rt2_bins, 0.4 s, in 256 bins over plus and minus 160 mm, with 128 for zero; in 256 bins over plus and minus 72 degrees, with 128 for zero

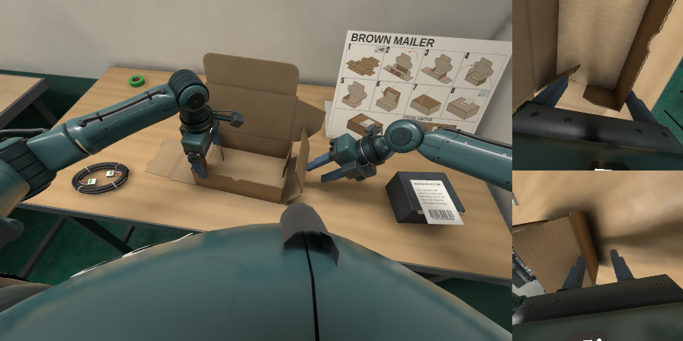R 466 -89 72, 5 62 -78, -7 -78 -63, 46. L 466 195 77, 5 -2 -100, -100 7 -5, 102. Base. Head 9 54. Camera 99 11 555, 58 10 -81, 16 -99 0

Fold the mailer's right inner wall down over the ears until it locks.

0 131 169 140 134 127 128 100 128 128 128 128 128 128 20 128 128 128 128 128
